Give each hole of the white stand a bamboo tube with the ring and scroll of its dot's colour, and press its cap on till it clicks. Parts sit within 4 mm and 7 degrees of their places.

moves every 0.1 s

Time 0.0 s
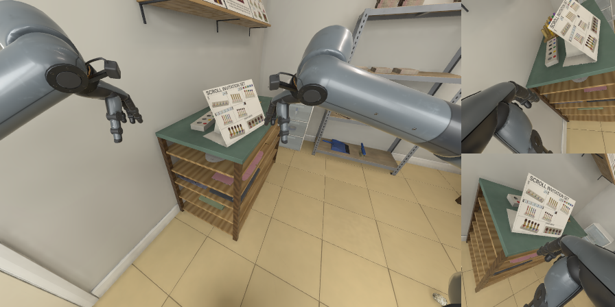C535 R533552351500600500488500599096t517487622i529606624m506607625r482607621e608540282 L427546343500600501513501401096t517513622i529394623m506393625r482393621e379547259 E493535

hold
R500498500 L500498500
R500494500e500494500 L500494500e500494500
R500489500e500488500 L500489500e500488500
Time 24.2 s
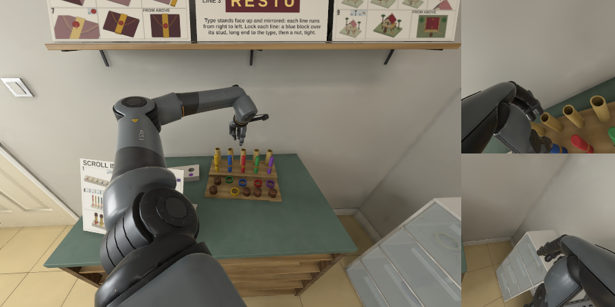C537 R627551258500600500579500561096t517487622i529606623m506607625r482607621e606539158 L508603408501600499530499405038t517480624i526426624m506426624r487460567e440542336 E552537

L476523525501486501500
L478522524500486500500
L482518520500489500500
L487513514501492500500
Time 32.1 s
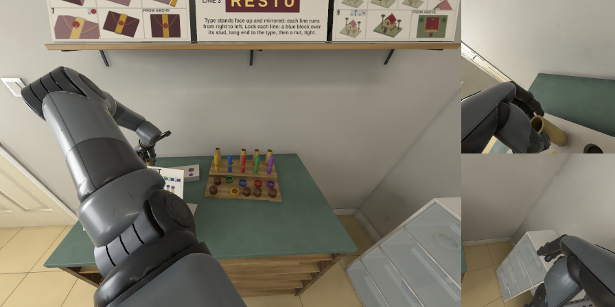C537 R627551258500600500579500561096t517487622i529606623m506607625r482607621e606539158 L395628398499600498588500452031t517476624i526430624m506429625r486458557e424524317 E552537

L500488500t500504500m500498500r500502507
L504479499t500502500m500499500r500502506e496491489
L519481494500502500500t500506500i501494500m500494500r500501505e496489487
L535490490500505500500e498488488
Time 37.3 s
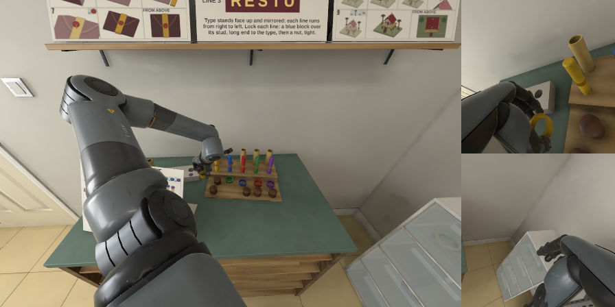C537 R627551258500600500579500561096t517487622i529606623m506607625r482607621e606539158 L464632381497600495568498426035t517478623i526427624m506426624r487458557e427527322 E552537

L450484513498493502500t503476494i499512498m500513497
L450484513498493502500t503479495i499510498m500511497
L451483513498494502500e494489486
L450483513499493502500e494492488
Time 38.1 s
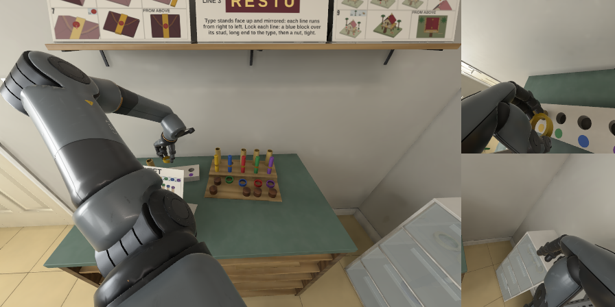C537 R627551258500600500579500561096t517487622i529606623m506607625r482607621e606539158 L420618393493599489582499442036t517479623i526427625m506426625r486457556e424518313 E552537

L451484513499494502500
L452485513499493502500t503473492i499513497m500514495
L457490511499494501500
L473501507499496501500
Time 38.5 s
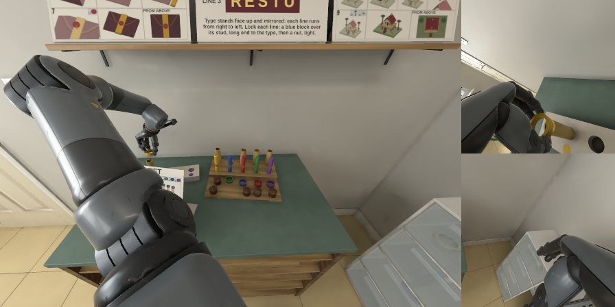C537 R627551258500600500579500561096t517487622i529606623m506607625r482607621e606539158 L399612398493599486587499450036t517479623i526427624m506427624r486457556e424520314 E552537

L488511503m500513496
L497511501t503470490i499515496m500515495
L500506500t503469490
hold
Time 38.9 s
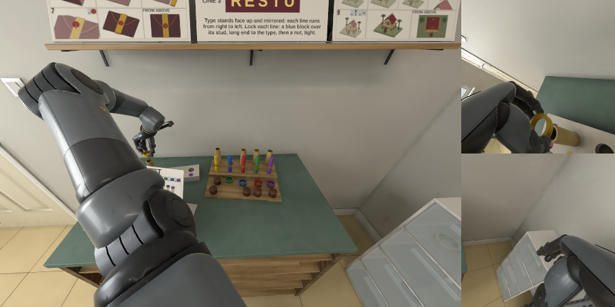C537 R627551258500600500579500561096t517487622i529606623m506607625r482607621e605539158 L396616399492599485588500452035t517478623i526427624m506427624r486457556e424523316 E552537

hold
Lt504473492i499513497m500514496
Lt503477494i499511498m500512497
L500501501499500500500t503478494m500511497
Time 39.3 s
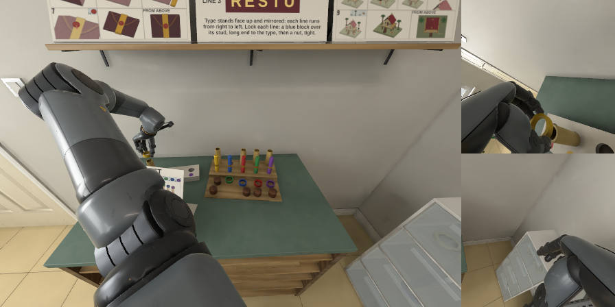C537 R627551258500600500579500561096t517487622i529606623m506607625r482607621e606539158 L396616399492599485588500452035t517479623i526427624m506426625r486457556e424523316 E552537

L501509502495500502500
L502516503490500505500i499511498
L502517505486500507500
L502512505486500507500t503476494i499512497m500513496
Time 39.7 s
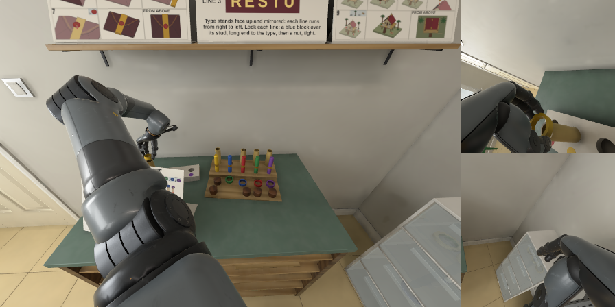C537 R627551258500600500579500561096t517487622i529606623m506607625r482607621e606539158 L396621400486595472588499452036t517479623i526427625m506426625r486457556e426530323 E552537

L502508503492500505500
L501504500
L499501497500500500500
L497500495501500499500
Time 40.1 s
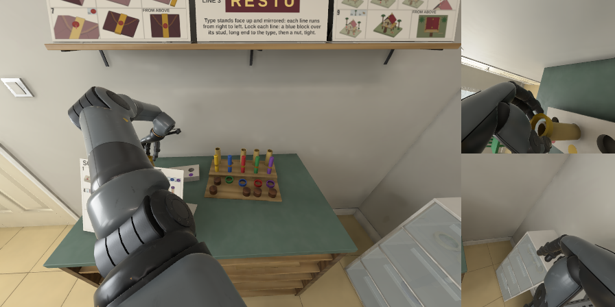C537 R627551258500600500579500561096t517487622i529606623m506607625r482607621e605539158 L396623400482592465588499452036t517479623i526427624m506427625r486457556e428535326 E552537

L496500493506500497500t503475493
L496501493512500494500
L496500494515500492500t503473492i499513497
L498501495516500491500t503471491i499514497m500514495
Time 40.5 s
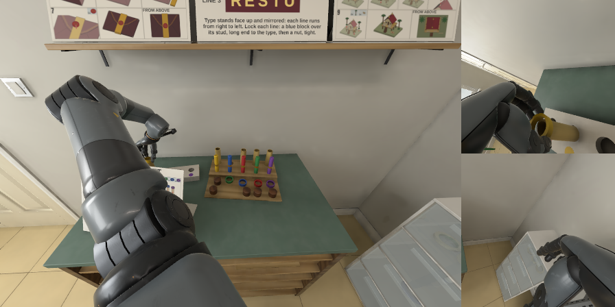C537 R627551258500600500579500561096t517487622i529606623m506607625r482607621e606539158 L395624398489597479588499452036t517479623i526427624m506427625r486457556e425527320 E552537

L499503497516500491500t504468489i499516496m500516494
L500505499515500492500t504466489i499517496m500517494
L500503500509500495500t504467489
Lt503473492i499513497m500514495
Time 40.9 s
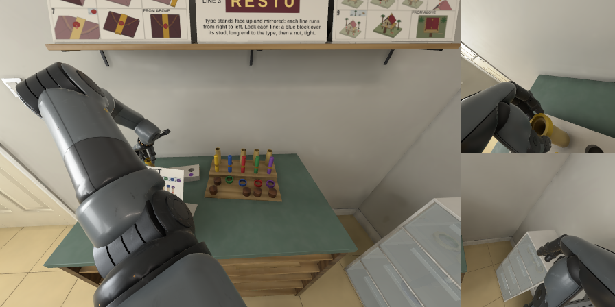C537 R627551258500600500579500561096t517487622i529606623m506607625r482607621e606539158 L395626398500600499587499451035t516479623i526427624m506427625r486457556e424522316 E552537

Lt503477494i499511498m500511497
Lt503478495i499510498
L500502499
L499512499t503479495m500511497
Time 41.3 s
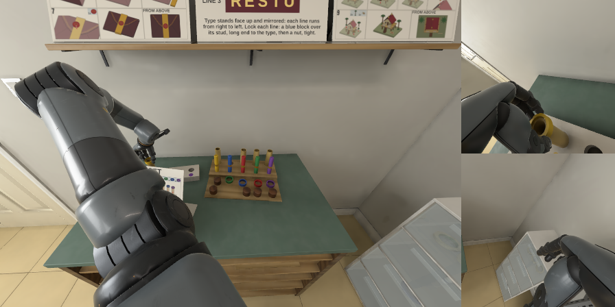C537 R627551258500600500579500561096t517487622i529606623m506607625r482607621e605539158 L395626398501600499587499452036t517479624i526427624m506427625r486457556e424522316 E552537

L499523500
L500531501
L500534500t502483496i499508498m500508497
L500529500t500494499i500503499m500503499
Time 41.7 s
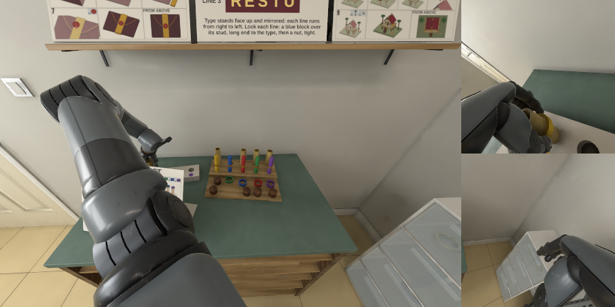C537 R627551258500600500579500561096t517487622i529606623m506607625r482607621e606539158 L395638397501600499587499452036t517479623i526427624m506427625r486457556e425529321 E552537

L500521500t500501500i500499500m500499500
L500510500t500501500i500499500m500499500
L499502499t500501500i500498500m500498500
Lt500502500i500498500m500498500
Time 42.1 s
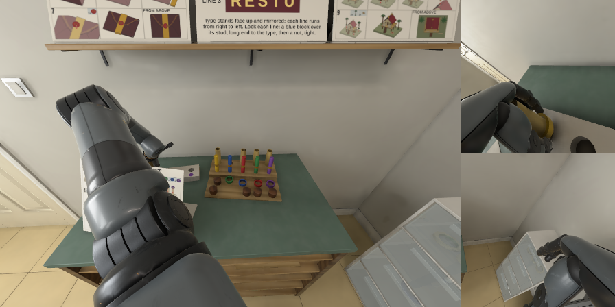C537 R627551258500600500579500561096t517487622i529606623m506607625r482607621e606539158 L395644398501600499587499452040t517481624i526425624m506425625r486457556e426533324 E552537

Lt500505500i500495500m500495500r500501502
L500500500i500496500m500497500r500501505
Lt500503500i500499500r500501505
Lr500501505
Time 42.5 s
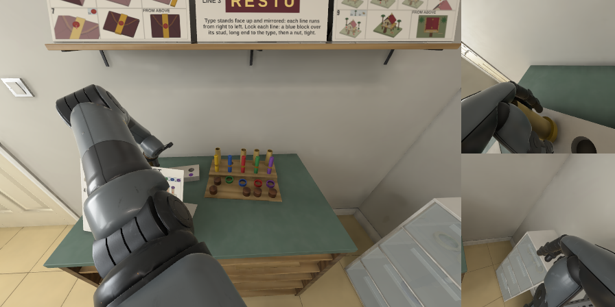C537 R627551258500600500579500561096t517487622i529606623m506607625r482607621e606539158 L395644398501600499587499452048t517486624i526421624m506421625r487458560e426533323 E552537

Lt500499500i500501500r500501505
L500495500r500501505
L501484500
L501471500
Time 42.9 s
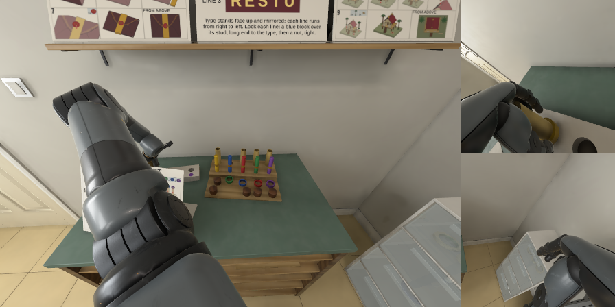C537 R627551258500600500579500561096t517487622i529606623m506607625r482607621e606539158 L395641398501600499587499452047t517485624i526422624m506421625r487459566e425531322 E552537

L500459499e494478481
L500451499
L501449499
L506452500t500495500i500504500m500505500
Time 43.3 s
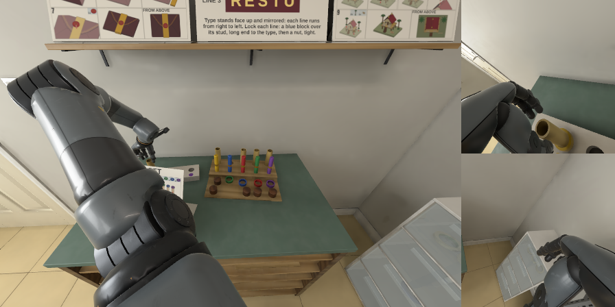C537 R627551258500600500579500561096t517487622i529606623m506607625r482607621e606539159 L395621398500600500588500452047t517485624i526422624m506421625r487459566e423520313 E552537

L518460502
L532473503t500495500i500504500m500505500
L543489504t500496500i500504500m500505500
L550499505t500496500i500504500m500505500
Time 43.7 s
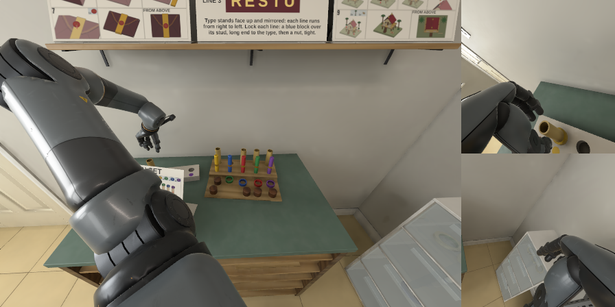C537 R627551258500600500579500561096t517487622i529606623m506607625r482607621e606539159 L408608399500600500587499452036t517479624i526426624m506427625r487459566e424515309 E552537

L552502505i500504500e502506509
L552503504t500494499i500502500m500503499
L551502504t500499500m500501500
L551502504500500500500t500496499i500501500m500502499
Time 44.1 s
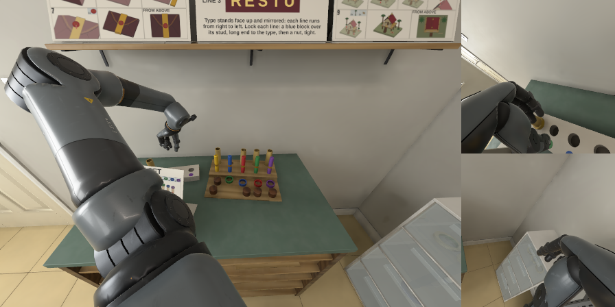C537 R627551258500600500579500561096t517487622i529606623m506607625r482607621e606539158 L430609400500600499587499452028t517475623i526430624m506431624r487459566e426518314 E552537

L552502504t500501500m500499500
L552502504
L552502504501500500500
L552502504
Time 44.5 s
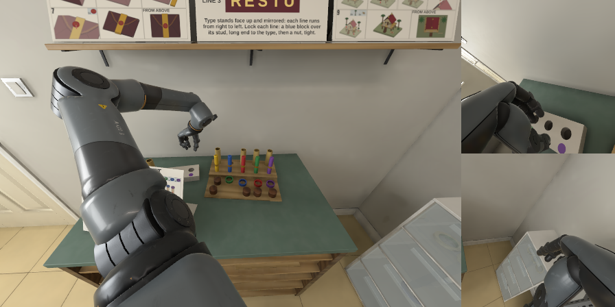C537 R627551258500600500579500561096t517487622i529606623m506607625r482607621e605539158 L453609402500600500588500452028t517475623i526431624m506430624r487459566e428526322 E552537

L552502504
L550503504
L547505504
L536509503
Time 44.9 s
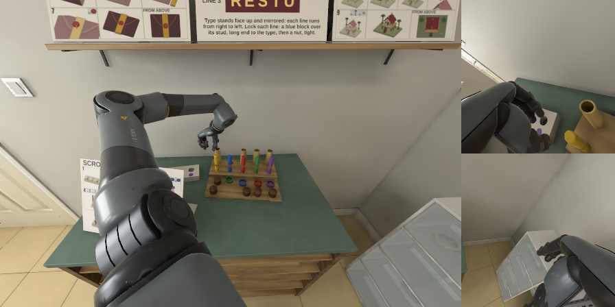C537 R627551258500600500579500561096t517487622i529606623m506607625r482607621e605539158 L475611404500600500588500452028t517475623i526431624m506430624r487459566e434539332 E552537

L519514501
L506513500
L500507500
hold
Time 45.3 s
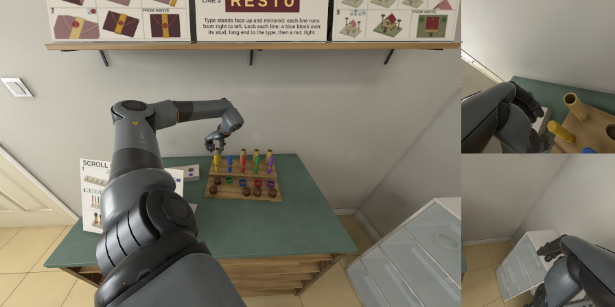C537 R627551258500600500579500561096t517487622i529606623m506607625r482607621e606539158 L481615404500600500588500452028t517475623i526431624m506430624r487459566e437544335 E552537

hold
hold
L500509505
L499519510
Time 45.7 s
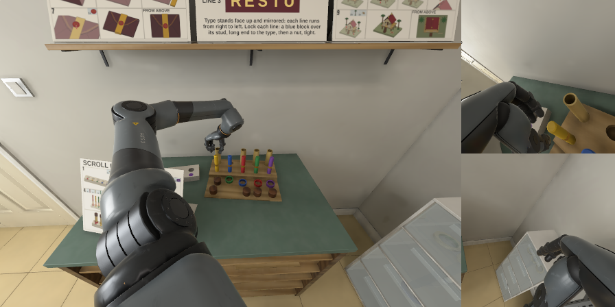C537 R627551258500600500579500561096t517487622i529606623m506607625r482607621e605539159 L480617405500600501588500452028t517475623i526431624m506430624r487459566e438545336 E552537

L499522508
L500519503t500499500i500502500m500502500
L500512500t500493500i499507500m500508500
L500505499t500497500i500503500m500503500
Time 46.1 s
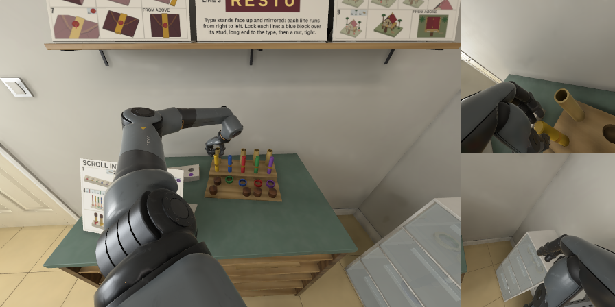C537 R627551258500600500579500561096t517487622i529606623m506607625r482607621e606539158 L480625407500600500588500452024t517474623i525433624m506433624r487459566e440549337 E552537

Lt501491498i500503499m500503499r500500499
L500500500t500501500i500501500m500501500r500501500
Lt500498501i500503501m500504501
Lt500499500i500500501m500501500
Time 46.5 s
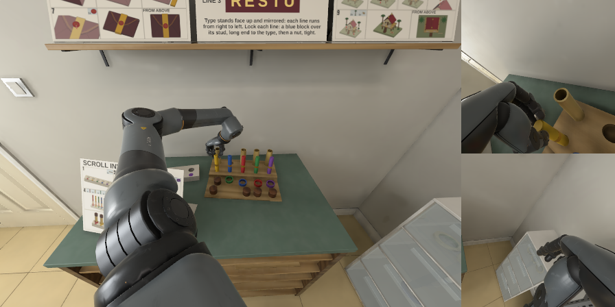C537 R627551258500600500579500561096t517487622i529606623m506607625r482607621e606539158 L480625407500600501588500452018t517471623i525436625m506436624r487460566e440549337 E552537

Lt501485495i500506498m500506497r500499498
Lt503473489i499512495m500511494r500500497
L500498500t503471487i499514494m500514493r500500497
L500488500t503471488i499516494m500515493r500500497
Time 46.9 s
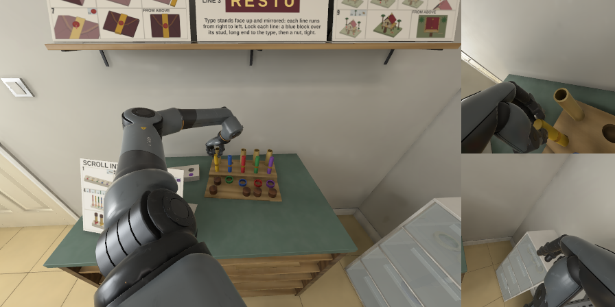C537 R627551258500600500579500561096t517487622i529606623m506607625r482607621e606539158 L480625407500600501588500452013t517466622i525437624m506437623r487460564e440549337 E552537

L498477499t503472488r500500497
L484472498r500500497
L468472496r500500497
L457476494
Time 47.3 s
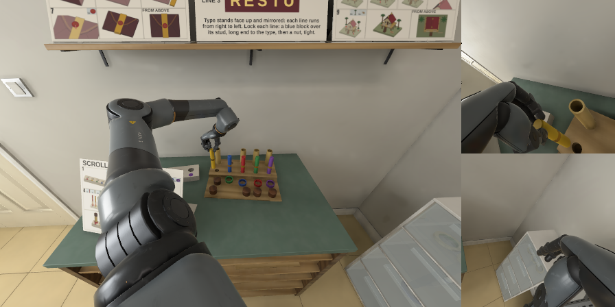C537 R627551258500600500579500561096t517487622i529606623m506607625r482607621e605539158 L473614406500600501588500452012t517466622i525437624m506437624r487460560e434540333 E552537

L451480494r500499497
L450482494
L451481494e488468474
L451481494m500516493r500499499
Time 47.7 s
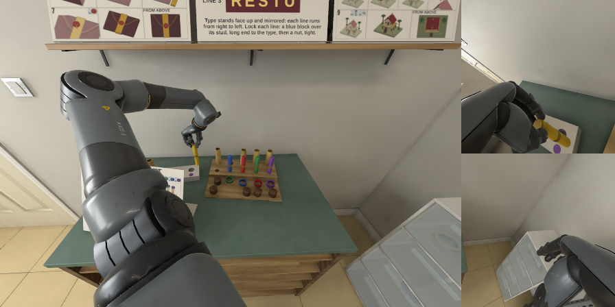C537 R627551258500600500579500561096t517487622i529606623m506607625r482607621e606539158 L452606404500600501588500452012t517466622i525437624m506437624r487459557e428525321 E552537

L450481494
L449482494
L450481494
L451481494
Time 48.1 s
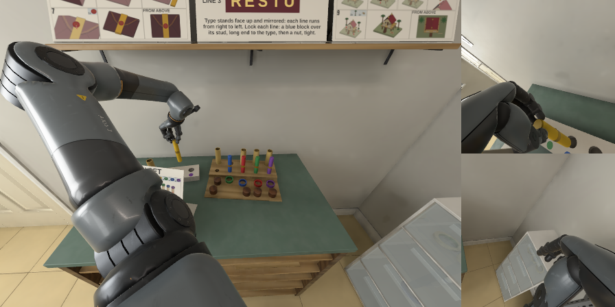C537 R627551258500600500579500561096t517487622i529606623m506607625r482607621e606539158 L430598401500600501588500452012t517466622i525437624m506437624r487458557e425515310 E552537

L451482494
L451482494
L451482494e492497484
L453484494
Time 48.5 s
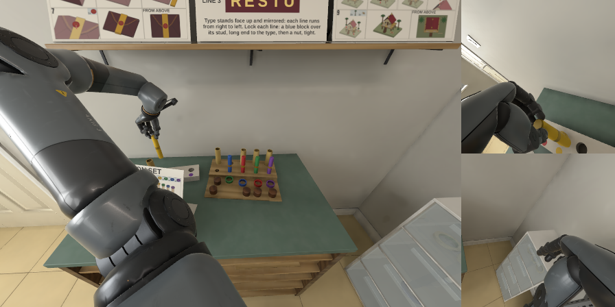C537 R627551258500600500579500561096t517487622i529606623m506607625r482607621e605539158 L408590399500600500588500452012t517466622i525437624m506437624r487458557e423511302 E552537

L457489495
L473500497
L488510499
L497511500
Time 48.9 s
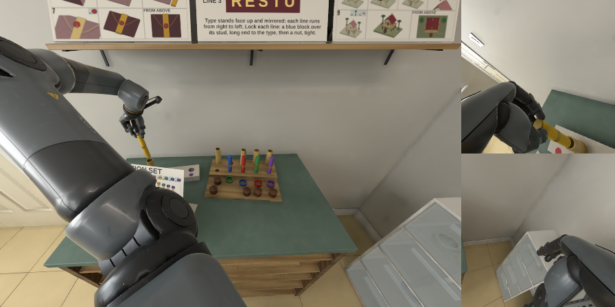C537 R627551258500600500579500561096t517487622i529606623m506607625r482607621e606539159 L395590397500600500587500452012t517466622i525437624m506437624r487458557e421512301 E552537

L500506500
hold
hold
hold
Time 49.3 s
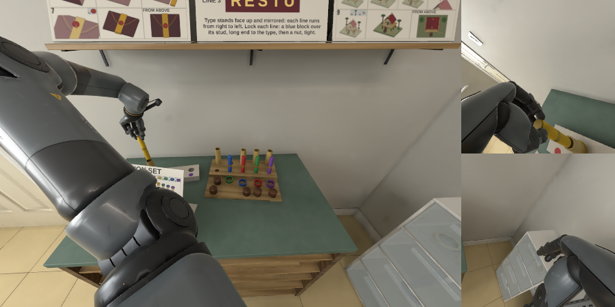C537 R627551258500600500579500561096t517487622i529606623m506607625r482607621e606539158 L395591397500600500588500452012t517466622i525437624m506437624r487458557e421512301 E552537

hold
L501505500500500501500
L502509500500500502500
L502510500500500502500t505472488r500499500
